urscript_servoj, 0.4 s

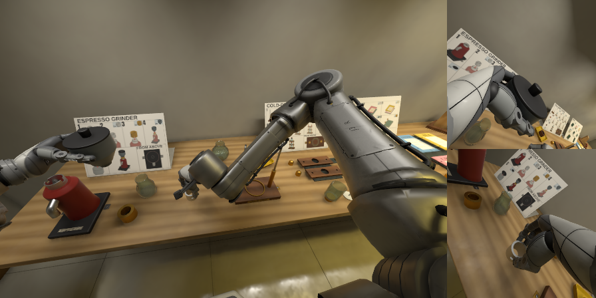R joints 95 41 -107 135 33 -66 109, 493 29 129, 0 0 -100, 90 44 0, 35, tips 14 26 134, 26 78 135, 6 76 135, -11 45 62. L joints 7 88 -20 127 32 5 133, 563 281 338, 15 -98 -15, -99 -15 0, 98, tips 9 6 133, 25 -109 135, 7 -107 135, -11 -107 132. Torso joints 658. Base. Head -13 39. Camera 139 -16 608, 75 -17 -63, -22 -98 0
servoj([1.6616, 0.7086, -1.8737, 2.3615, 0.5824, -1.1535, 1.8945]) # right
rq_move(169) # right
set_thumb([0.014, 0.026, 0.134]) # right
set_index([0.026, 0.078, 0.135]) # right
set_middle([0.006, 0.076, 0.135]) # right
set_ring([-0.011, 0.045, 0.062]) # right
servoj([0.1211, 1.5437, -0.3560, 2.2105, 0.5562, 0.0922, 2.3160]) # left
rq_move(15) # left
set_thumb([0.009, 0.006, 0.133]) # left
set_index([0.025, -0.109, 0.135]) # left
set_middle([0.007, -0.107, 0.135]) # left
set_ring([-0.011, -0.107, 0.132]) # left
set_torso([0.658])
set_base([0.000, 0.000, 0.0000])
set_head([-0.2198, 0.6823])

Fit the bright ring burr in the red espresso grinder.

servoj([1.9150, 0.8776, -1.9064, 2.2925, 0.9050, -0.5998, 1.2713]) # right
rq_move(206) # right
set_thumb([0.017, 0.061, 0.121]) # right
set_index([0.024, 0.059, 0.130]) # right
set_middle([0.006, 0.059, 0.128]) # right
set_ring([-0.011, 0.046, 0.060]) # right
servoj([0.1178, 1.5412, -0.3562, 2.2090, 0.5547, 0.0939, 2.3140]) # left
rq_move(51) # left
set_thumb([0.005, -0.038, 0.133]) # left
set_index([0.024, -0.089, 0.138]) # left
set_middle([0.006, -0.088, 0.134]) # left
set_ring([-0.010, -0.101, 0.133]) # left
set_torso([0.660])
